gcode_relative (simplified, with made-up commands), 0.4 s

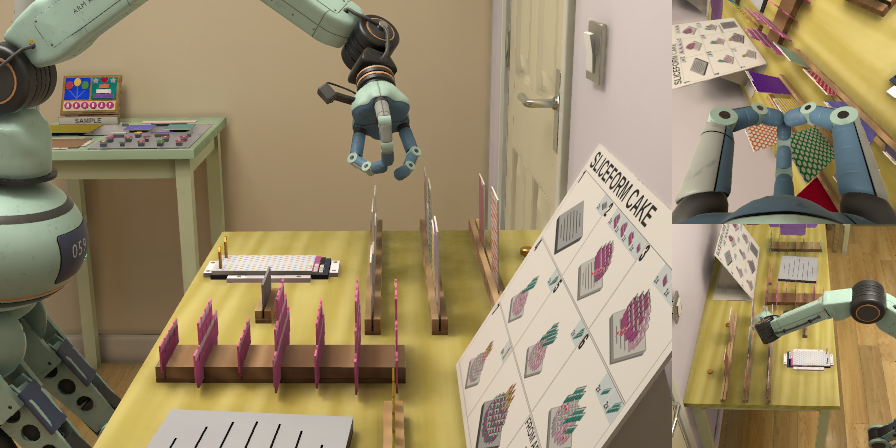R 607 -263 174, 11 -78 -61, 1 62 -79, 8, tips 0 -9 133, 8 4 132, -15 8 147. Base. Camera 602 -1570 463, -5 96 -27, 100 5 -2

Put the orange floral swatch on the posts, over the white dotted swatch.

G91 G1 X74.3 Y-34.2 Z11.8 A2.4 B-15.7 C-0.4 S7.1
